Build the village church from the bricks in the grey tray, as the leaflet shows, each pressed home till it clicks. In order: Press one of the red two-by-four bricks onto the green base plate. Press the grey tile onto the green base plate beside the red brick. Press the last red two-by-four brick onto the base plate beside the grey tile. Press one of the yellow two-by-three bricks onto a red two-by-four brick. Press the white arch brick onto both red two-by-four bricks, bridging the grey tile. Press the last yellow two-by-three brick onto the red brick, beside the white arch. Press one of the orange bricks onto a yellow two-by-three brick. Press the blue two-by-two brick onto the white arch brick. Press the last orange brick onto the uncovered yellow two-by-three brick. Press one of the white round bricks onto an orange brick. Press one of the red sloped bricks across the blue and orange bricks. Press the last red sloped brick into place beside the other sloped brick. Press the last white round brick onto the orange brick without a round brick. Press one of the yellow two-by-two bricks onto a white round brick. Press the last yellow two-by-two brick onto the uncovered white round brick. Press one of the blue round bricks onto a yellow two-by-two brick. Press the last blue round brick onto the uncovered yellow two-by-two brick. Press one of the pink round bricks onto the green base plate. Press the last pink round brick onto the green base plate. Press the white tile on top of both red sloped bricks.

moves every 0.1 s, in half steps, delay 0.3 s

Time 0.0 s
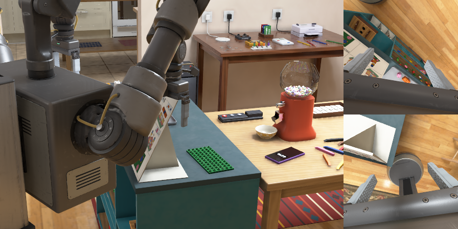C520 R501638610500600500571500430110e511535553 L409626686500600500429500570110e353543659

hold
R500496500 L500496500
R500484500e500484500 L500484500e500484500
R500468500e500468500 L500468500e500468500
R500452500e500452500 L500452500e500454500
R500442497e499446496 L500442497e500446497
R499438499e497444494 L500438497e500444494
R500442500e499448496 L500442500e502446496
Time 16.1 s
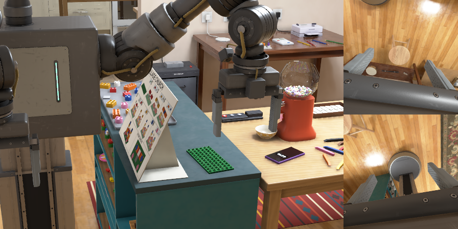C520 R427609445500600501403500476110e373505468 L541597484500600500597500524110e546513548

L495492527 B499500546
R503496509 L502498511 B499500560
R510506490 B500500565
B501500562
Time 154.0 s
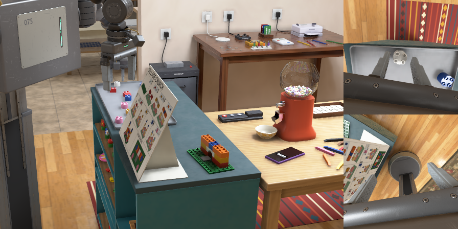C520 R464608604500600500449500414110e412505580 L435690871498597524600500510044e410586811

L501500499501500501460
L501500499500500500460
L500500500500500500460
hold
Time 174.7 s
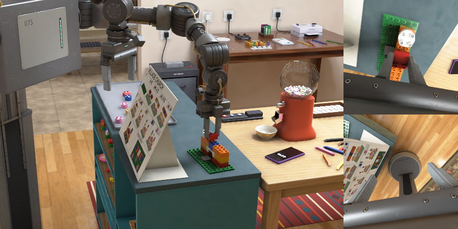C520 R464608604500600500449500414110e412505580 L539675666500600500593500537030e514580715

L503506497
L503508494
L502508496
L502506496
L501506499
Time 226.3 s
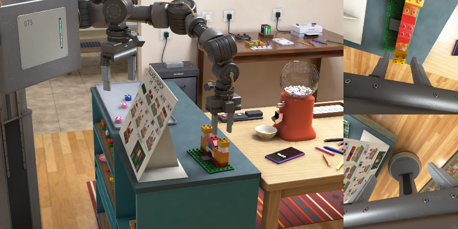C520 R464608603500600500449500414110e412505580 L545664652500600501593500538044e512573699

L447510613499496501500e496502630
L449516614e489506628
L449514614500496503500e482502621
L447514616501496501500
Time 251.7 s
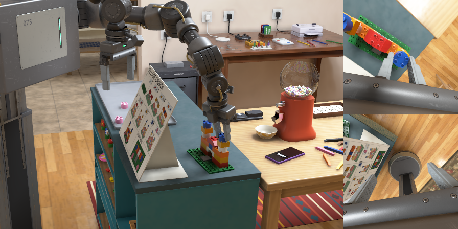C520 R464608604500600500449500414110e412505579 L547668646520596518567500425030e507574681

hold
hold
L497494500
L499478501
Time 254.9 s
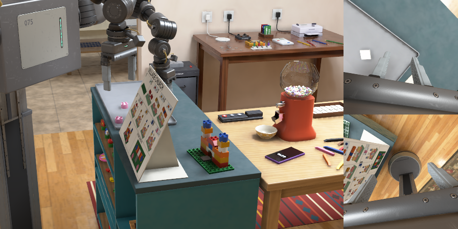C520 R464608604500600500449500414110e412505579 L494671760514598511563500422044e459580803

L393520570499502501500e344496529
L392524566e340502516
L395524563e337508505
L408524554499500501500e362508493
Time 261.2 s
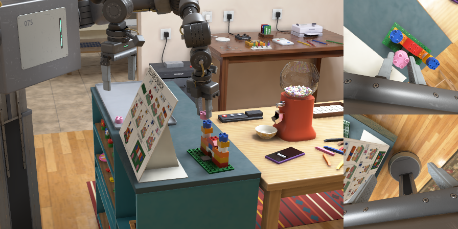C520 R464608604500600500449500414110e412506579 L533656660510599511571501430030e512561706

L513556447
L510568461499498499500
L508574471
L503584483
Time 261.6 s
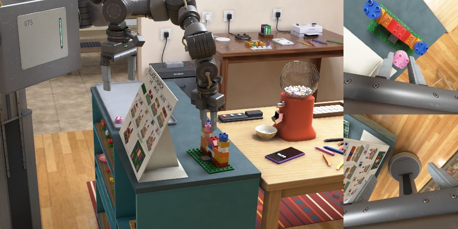C520 R464608604500600500449500414110e412506579 L536663647510599511572501430030e510568691

L502588490
L500582497
L500566500
L500546500
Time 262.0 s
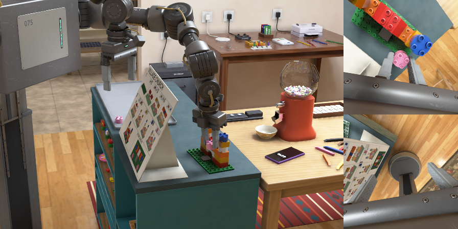C520 R464608604500600500449500414110e412506579 L537678642510599511572500431030e508579684

L499532501
L500518500
hold
L500500500
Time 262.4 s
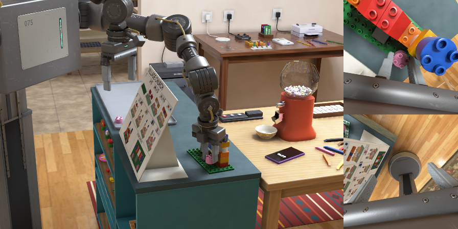C520 R464608604500600500449500414110e412506579 L537688642510599510572500431030e507587682

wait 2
L499500501506500497500
L499500501510500496500
L499502499510500496500
L499504499
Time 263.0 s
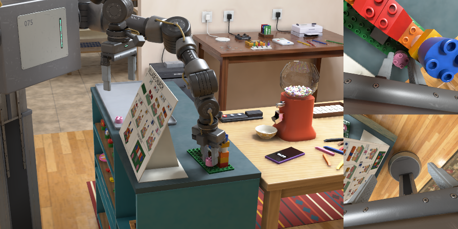C520 R464608604500600500449500414110e412506579 L537689642511599511572500431030e506588681

L499506499
L499506499
L499506499
L499506499
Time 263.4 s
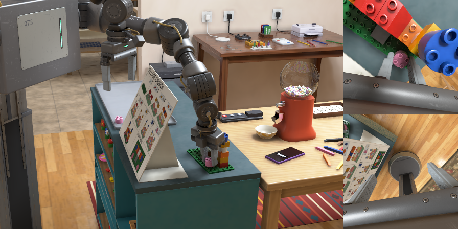C520 R464608603500600500449500414110e412506579 L536690642513598516572502431030e505589677

L499510499
L499514499
L500520500
L500526500
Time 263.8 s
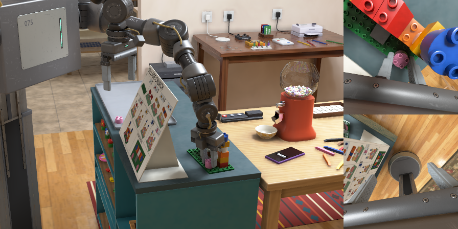C520 R464608604500600500449500414110e412506579 L536691642513598516572502431030e504590677

hold
hold
hold
L500512500
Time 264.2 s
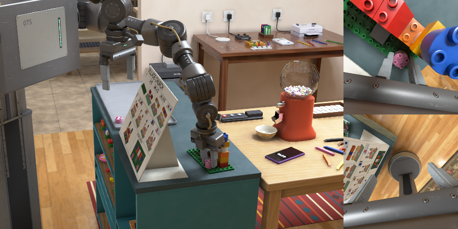C520 R464608604500600500449500414110e412506579 L536691642513598516572501431030e504591676

L500500500
L500496500
L500494500
L499496499
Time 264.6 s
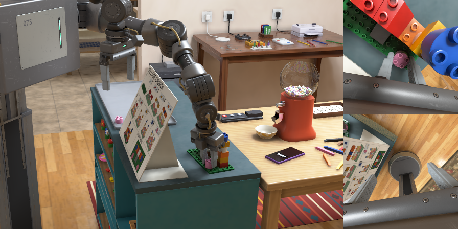C520 R464608604500600500449500414110e412506579 L536691642513598516572501431030e504590677

L499502499
L499510499
L501518501
L500520503
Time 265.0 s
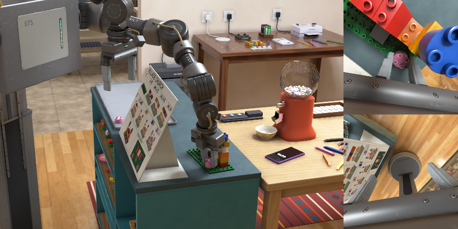C520 R464608604500600500449500414110e412506579 L536690642513598515572502431030e504590677

L500522503
L500520500
hold
hold
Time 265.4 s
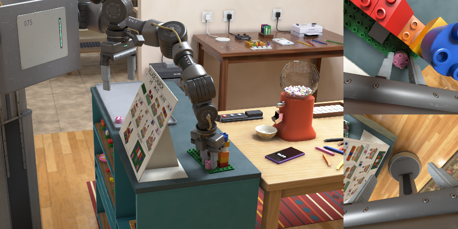C520 R464608604500600500449500414110e412506579 L536692642513598515572501431030e504591677

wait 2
L500524503
L500526503
hold
L500526500501500501500
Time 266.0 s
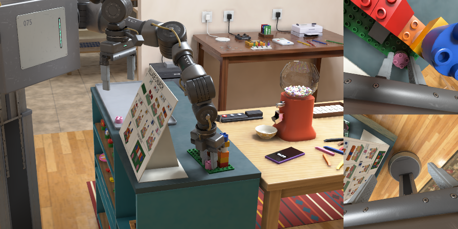C520 R464608604500600500449500414110e412506579 L536692642513598515572501431030e504591676

hold
hold
hold
L500512500
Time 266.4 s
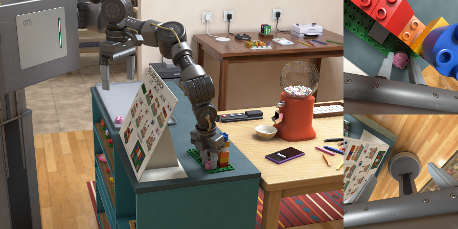C520 R464608604500600500449500414110e412506579 L536692642514598516572501431030e503592676

L500502500500500503514
L500498500
hold
hold
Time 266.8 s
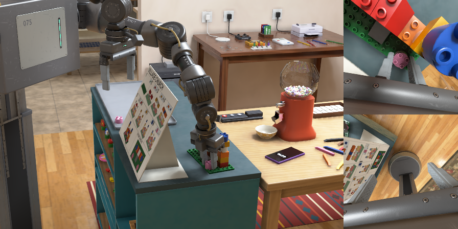C520 R464608604500600500449500414110e412506579 L536692642513598516572501431030e504591676

L497496500
L499484501499500499500
L501468501497500497500
L503446503
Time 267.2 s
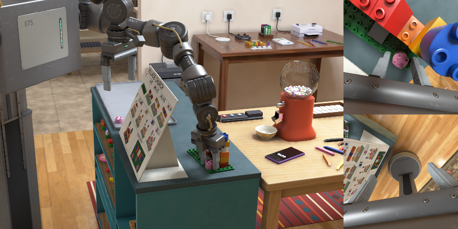C520 R464608604500600500449500414110e412506579 L536692642513598516572502431044e504591676

L501432501
L499432499
L499442499e505452506
L499466499e503472500
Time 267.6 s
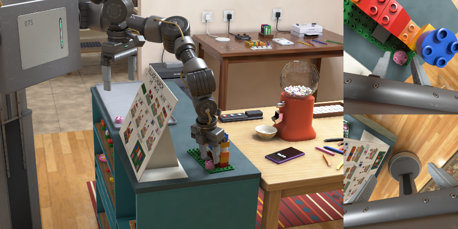C520 R465608604500600500449500414110e412506579 L537683642514598514572500431044e506584680

Le502486496
hold
L500500500
hold
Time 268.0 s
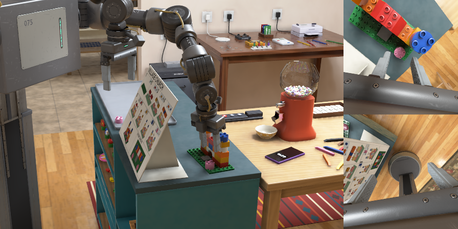C520 R464608604500600500449500414110e412505579 L536676642514598515572500431044e507578681

R499496499 L500494500
R499484499e498480504 L500484500e500486500
R500466500e498462504 L500466500e500468500
R501448501e498448504 L500450500e500450500
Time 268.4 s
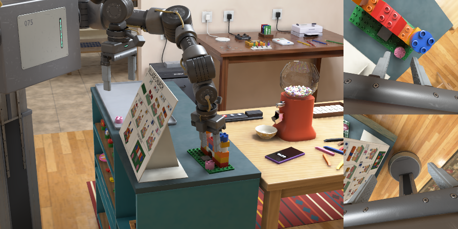C520 R464608604500600500449500414110e412505579 L536675642514598515572500431044e507578681

R500438503e496446501 L499440501e501444501
R499442501e496448501 L499442501e501446501
R500448500e497450500 L499448499e500450500
R499454499e500452500 L500454500e499454499
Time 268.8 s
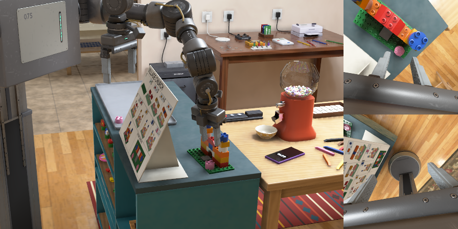C520 R465600604500600500449500414110e411497580 L537667642514598515572500431044e507570681

R500456500e503454500 L500456500e499456499
R500466500e507458499 L500466500e499462496
L499482501
hold
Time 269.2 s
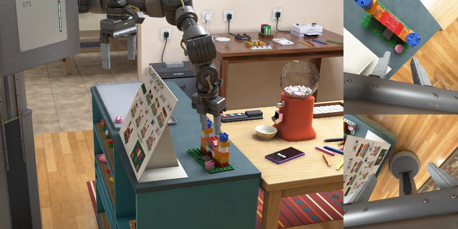C520 R464590603500600500449500414110e411488580 L536658642514598515572500431044e507561681

hold
hold
hold
L499498501
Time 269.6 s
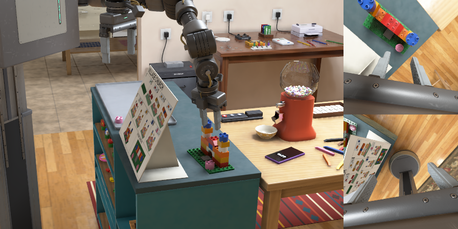C520 R464588604500600500449500414110e412485580 L536656642514598515572500431044e507558681

L495500513
L494502528500502500500
L487504553500504500500
L482506577499506501500
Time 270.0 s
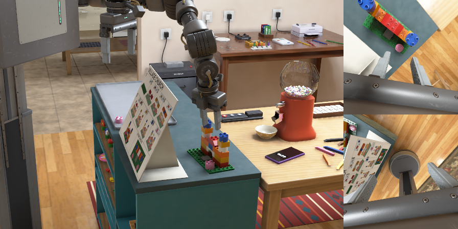C520 R464588603500600500449500414110e412485580 L536656642514598515572500431044e507558682

L474508604499508501500
L472510619499510501500
R499498501 L469510628500510500500
L468512629500510500500e509492623
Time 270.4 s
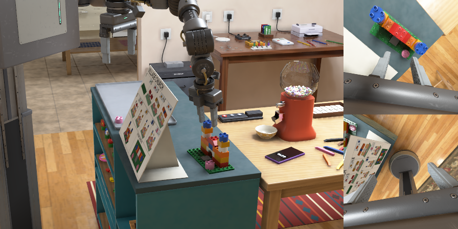C520 R465588603500600500449500414110e412485580 L533657655514598514570500429044e512557696

L467512628500510503500
L467512628500510503500
L468512626500510503500
L469512628500510500500e473516632
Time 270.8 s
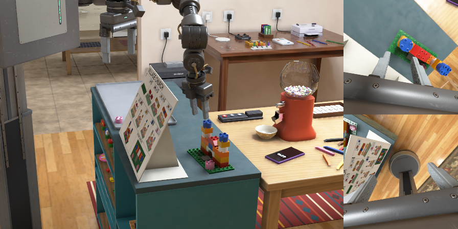C520 R464588604500600500449500414110e412485580 L528659679515598512565499424044e514556720

L469512628499510501500e463516639
L467512628499510501500e454514637
L462512626500510503500e444514633
L460512623501510501500e432522635
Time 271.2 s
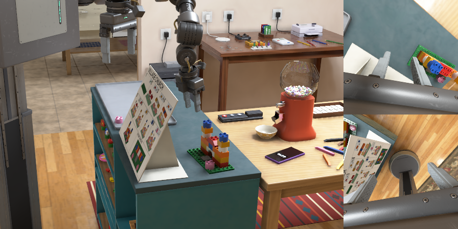C520 R464588604500600500449500414110e412485580 L522662703515598511560500420044e510558745

L455514625501510501500e423518628
L450514622500512500500
L441516619499512501500
L432518611499512501500
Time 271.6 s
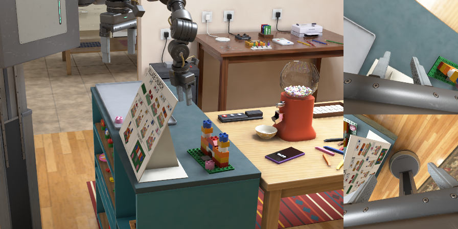C520 R464588604500600500449500414110e412485580 L515664726515598510554500416044e498561769

L419522601499512501500
L407522588500514500500
L393522562500514500500
L383524536499514501500
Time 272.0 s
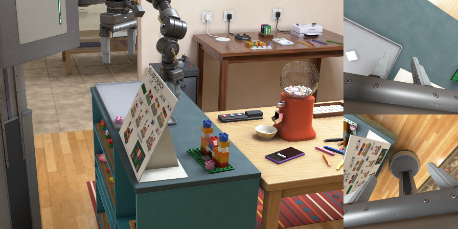C520 R464588604500600500449500414110e412485580 L503667747515599508547500412044e480561790

L377526503499514501500
L375526481499512501500
L378526464500510500500
L384526461499510501500
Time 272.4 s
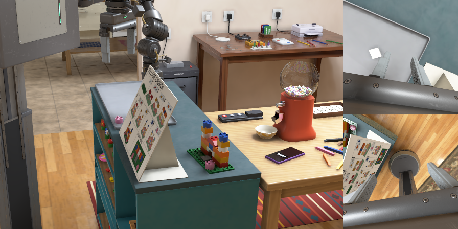C520 R464588604500600500449500414110e412485580 L482672756515599506539500408044e467560799

L398528464499508501500e532544473
L415528471499506501500e515554483
L431528477499504501500
L444528481499504501500
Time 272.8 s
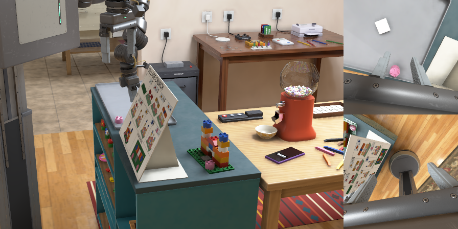C520 R464588603500600500449500414110e412485580 L461677749515599505533500406044e472565795

L461528488
L483522494500502500500
L494514497
L499506499
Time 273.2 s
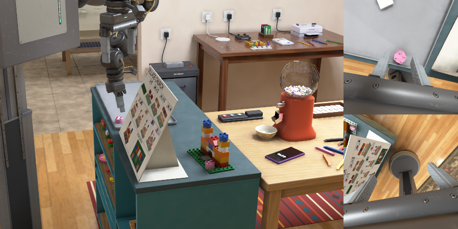C520 R464588604500600500449500414110e412485580 L450682746514599504531500405044e473576792

hold
hold
hold
L499518499
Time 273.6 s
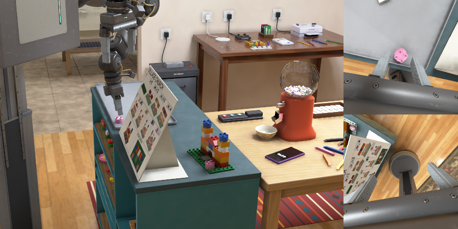C520 R464588604500600500449500414110e412485580 L449684746514599505530500405044e473578791

L499536496
L499546496
L500540497
L500526500
hold
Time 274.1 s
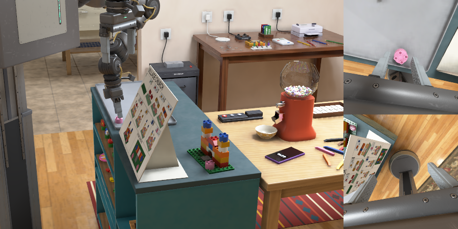C520 R464588604500600500449500414110e412485580 L449689745514599505530500405044e474583789

hold
L500500500500500500460
L500500500500500500460
L500500500500500500460
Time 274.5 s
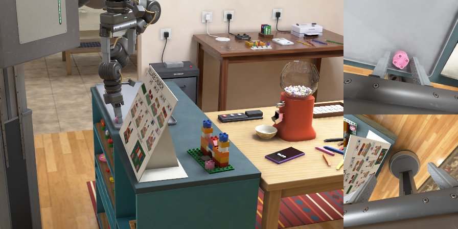C520 R464588604500600500449500414110e412485580 L449693745514599504530500405044e475585788

L500500500500500500469
hold
hold
L500480500
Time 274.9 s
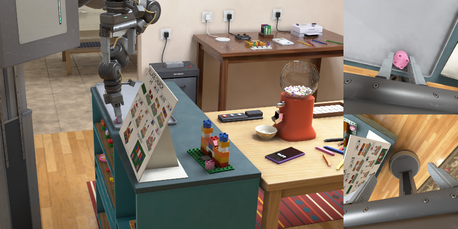C520 R464588604500600500449500414110e412485580 L449693745514599504530500405030e475585788

L500460500
L508446503
L518450505499498499500
L542454513500496500500
L562458519500494500500
L587458531500492500500
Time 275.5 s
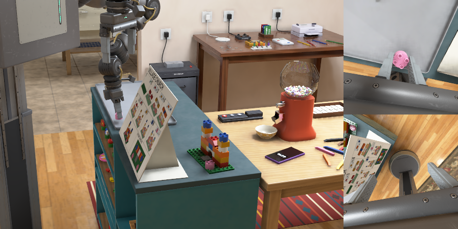C520 R464588604500600500449500414110e412485580 L450686745514599504530500405030e473578791

L602460538501490501500
L613464544501488501500
L619466542503486500500
L621468532503486500500
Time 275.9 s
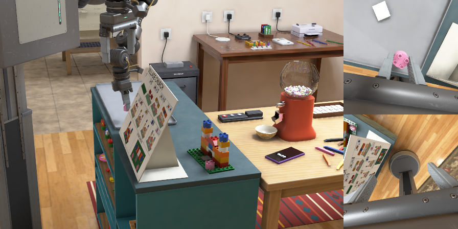C520 R465588603500600500449500414110e412485580 L462678749515599504534499406030e471564796

L620468513501486499500
L619466487500486500500
L613464459500484500500
L598466429501484501500
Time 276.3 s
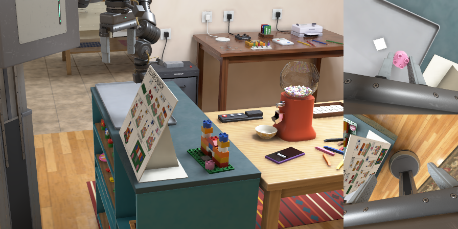C520 R464588604500600500449500414110e412485580 L484671756514599506542500409030e469559798

L583468410503484500500
L565472394501486499500e589530419
L554474386501486499500
L545476381500486500500
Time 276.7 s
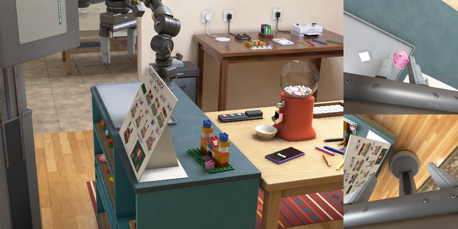C520 R464588604500600500449500414110e412485580 L504665748512599507551500414030e479564790

L536478375500488500500e587506388
L528480375500488500500e583486384
L526480373500490500500e580464369
L525480375500488500500e570454365
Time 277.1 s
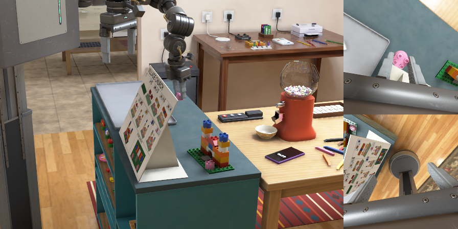C520 R464588604500600500449500414110e412485580 L514660726512599508559500419030e496568772

L526480376500488500500e558454363
L523488382500490500500e543468371
L522500392500490500500
L518516406500492500500
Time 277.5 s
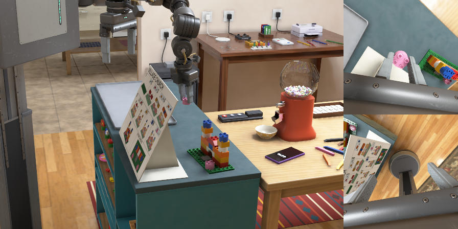C520 R464588604500600500449500414110e412485580 L519657703512599509565500424030e509560747

L517528418500492500500
L512544434
L509556448500496500500
L507568461499496499500
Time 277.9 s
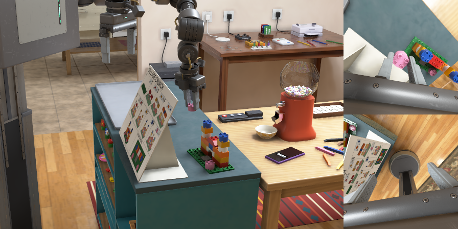C520 R464588603500600500449500414110e412485580 L523657683511599511569500428030e513560727

L506574472
L503584483
L502586493
L499580499
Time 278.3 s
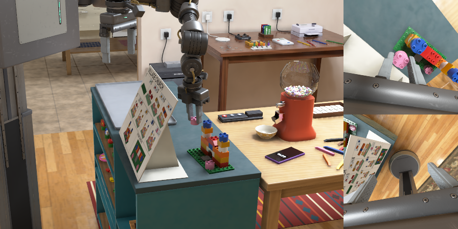C520 R464588603500600500449500414110e412485580 L525668674510599511571501430030e513569717

L500564500
L500546500
L500530500
L499516499
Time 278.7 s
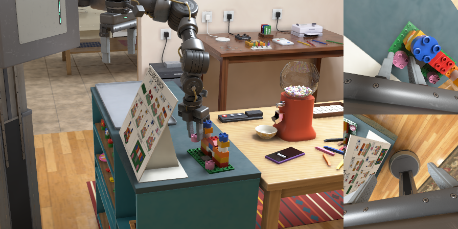C520 R464588604500600500449500414110e412485580 L525683672510599511572500430030e511579713

L499506499
hold
hold
L499504499
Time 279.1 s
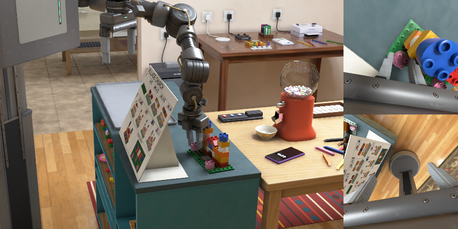C520 R464588604500600500449500414110e412485580 L525689672511599511571500430030e510582712

L497508497
L497510497
L499508499
L499506499
L499506499
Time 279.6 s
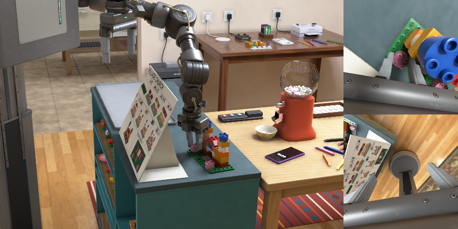C520 R464588604500600500449500414110e412485580 L525690672511599511571500430030e510583711

L499510499
L500516500
L500520500
L500524500
